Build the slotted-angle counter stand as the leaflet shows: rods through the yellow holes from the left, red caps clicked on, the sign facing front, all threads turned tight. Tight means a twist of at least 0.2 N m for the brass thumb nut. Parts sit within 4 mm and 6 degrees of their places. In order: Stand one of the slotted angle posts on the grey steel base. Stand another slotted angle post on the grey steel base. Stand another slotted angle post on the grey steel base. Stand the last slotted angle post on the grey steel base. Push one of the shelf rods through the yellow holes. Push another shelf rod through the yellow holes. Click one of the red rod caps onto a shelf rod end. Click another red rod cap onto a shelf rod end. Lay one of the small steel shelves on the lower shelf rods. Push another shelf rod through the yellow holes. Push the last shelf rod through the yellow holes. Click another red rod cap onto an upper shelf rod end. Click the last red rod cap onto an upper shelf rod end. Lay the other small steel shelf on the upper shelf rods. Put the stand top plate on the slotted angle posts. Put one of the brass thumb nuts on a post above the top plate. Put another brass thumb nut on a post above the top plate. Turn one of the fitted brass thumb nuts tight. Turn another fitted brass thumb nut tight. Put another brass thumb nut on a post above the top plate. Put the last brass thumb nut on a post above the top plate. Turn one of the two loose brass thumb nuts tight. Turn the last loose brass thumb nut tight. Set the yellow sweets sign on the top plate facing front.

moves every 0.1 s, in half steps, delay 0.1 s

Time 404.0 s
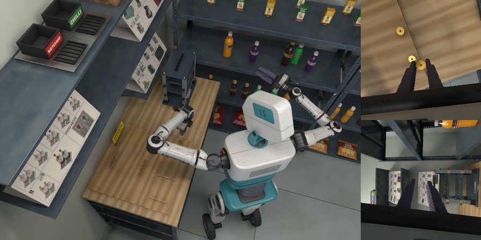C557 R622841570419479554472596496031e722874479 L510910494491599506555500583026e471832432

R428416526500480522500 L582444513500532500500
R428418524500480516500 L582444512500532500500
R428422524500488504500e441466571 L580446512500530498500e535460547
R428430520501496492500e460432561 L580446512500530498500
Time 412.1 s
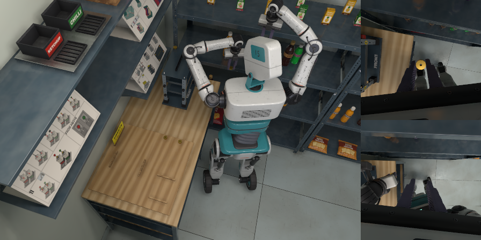C557 R627806589504599509593500464031e679776550 L585871595499599510600500508026e513809564

B500500563
L498500498 B500500567
R498500500 B500500571
B500500575
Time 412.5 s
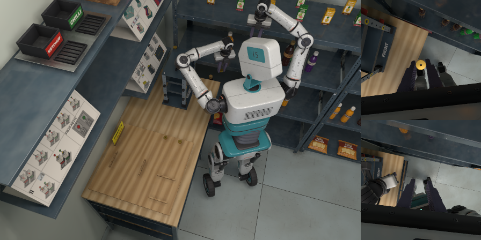C557 R609806591502599510599500483031e667776563 L567871588497599510596500527026e502809542

B500500577
B500500579
B500500580
R500500500500498500500 B500500581
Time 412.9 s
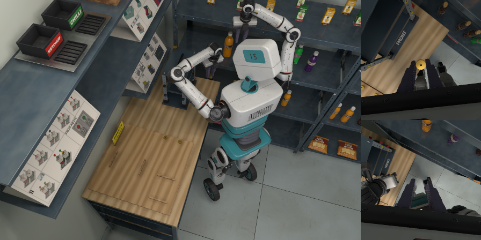C557 R587806588500599510600500507031e650776575 L547871575495599509587500550026e495809514

B500500581
B500500580
B500500577
B500500574
